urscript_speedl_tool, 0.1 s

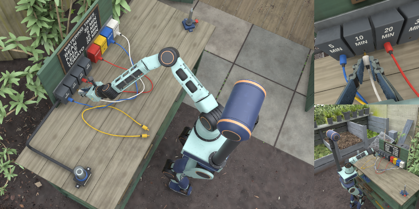R -327 1687 860, -63 70 34, 47 0 88, 18. Base. Camera 1777, 5 90 42, 100 -6 0

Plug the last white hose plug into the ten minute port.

speedl(in_tool([0.023, -0.001, 0.017, 0.00, 0.00, 0.00]), a=5)
rq_move(254)
set_base([0.000, 0.000, 0.00])
